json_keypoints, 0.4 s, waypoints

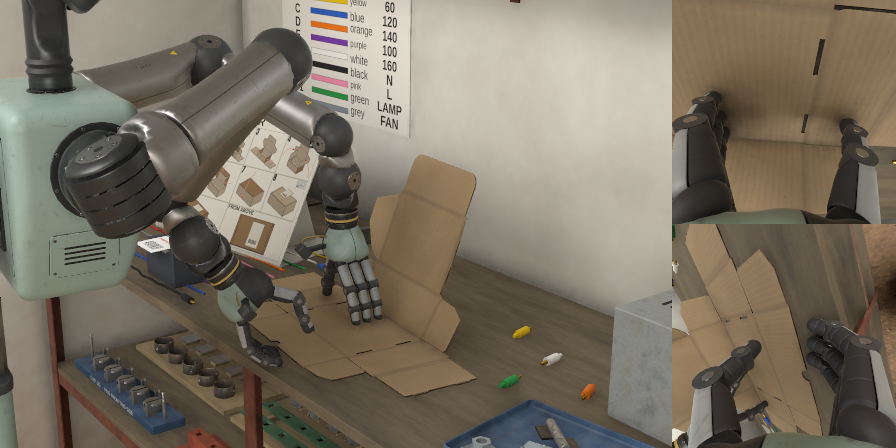R 386 -59 886, 60 -16 -79, -76 21 -62, 53, tips 0 -36 145, 23 34 146, 0 34 147, -23 34 147. L 573 89 867, 5 -1 -100, 0 100 -1, 126, tips 0 77 144, 23 -76 146, 0 -75 147, -23 -74 146. Base. Camera -308 -1550 1591, 44 85 -30, 88 -47 -1
{"right": {"points": [313.9, -39.4, 979.9, 413.2, -66.3, 908.2, 358.2, -51.0, 863.1], "thumb": [0.0, -36.2, 144.8], "index": [23.0, 34.2, 146.4], "middle": [0.0, 34.3, 146.5], "ring": [-23.0, 34.1, 146.7]}, "left": {"points": [566.9, 90.4, 986.9, 572.5, 162.5, 866.4, 572.6, 16.4, 867.6], "thumb": [0.0, 76.7, 144.2], "index": [23.0, -75.7, 145.8], "middle": [0.0, -74.8, 146.5], "ring": [-23.0, -74.3, 146.4]}, "base": [0.0, 0.0, 0.000]}

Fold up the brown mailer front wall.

{"right": {"points": [315.5, -39.1, 975.9, 414.7, -66.0, 904.2, 359.6, -50.8, 859.1], "thumb": [0.0, -35.8, 144.8], "index": [23.0, 34.7, 146.5], "middle": [0.0, 35.3, 146.7]}, "left": {"points": [566.0, 89.9, 978.1, 571.5, 160.3, 859.0, 571.6, 22.1, 857.5], "thumb": [0.0, 74.3, 145.5], "index": [23.0, -70.2, 148.9], "middle": [0.0, -72.9, 147.4], "ring": [-23.0, -74.4, 146.9]}, "base": [0.1, -0.2, 0.000]}
